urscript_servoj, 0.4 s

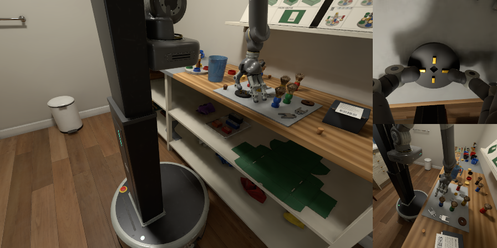R joints 8 41 1 122 -7 21 85, 494 -61 877, 0 0 -100, -10 -99 0, 43, tips 0 -36 158, 30 110 168, 0 30 160, -30 112 167. Torso joints 863. Base. Camera -251 -608 1226, 47 69 -55, 84 -55 3
servoj([0.1460, 0.7103, 0.0101, 2.1244, -0.1255, 0.3588, 1.4789])
rq_move(183)
set_thumb([0.000, -0.036, 0.158])
set_index([0.030, 0.110, 0.168])
set_middle([0.000, 0.030, 0.160])
set_ring([-0.030, 0.112, 0.167])
set_torso([0.863])
set_base([0.000, 0.000, 0.0000])

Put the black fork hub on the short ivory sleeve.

servoj([0.1242, 0.5550, 0.0104, 2.1517, -0.1510, 0.5054, 1.4303])
rq_move(208)
set_thumb([0.000, -0.030, 0.156])
set_index([0.030, 0.098, 0.174])
set_middle([0.000, 0.022, 0.157])
set_ring([-0.030, 0.100, 0.174])
set_base([0.000, 0.000, -0.0006])
